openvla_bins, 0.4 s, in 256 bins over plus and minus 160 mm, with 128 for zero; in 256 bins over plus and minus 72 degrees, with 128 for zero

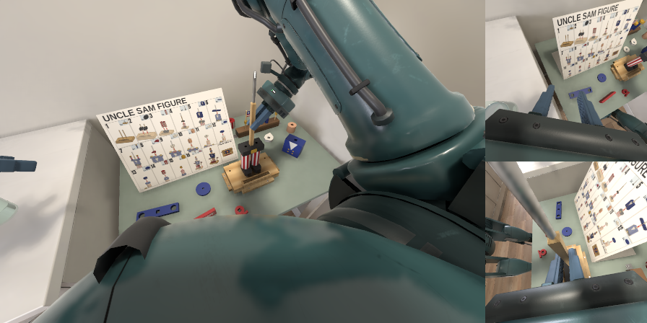R 32 -115 500, -64 67 37, -42 -71 56, 11. L -432 4 305, 11 8 99, 98 16 -12, 45. Base. Head -29 52. Camera 574, 0 -62 -78

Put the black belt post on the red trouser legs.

129 130 130 128 128 128 0 128 128 128 128 128 128 103 128 128 128 128 128
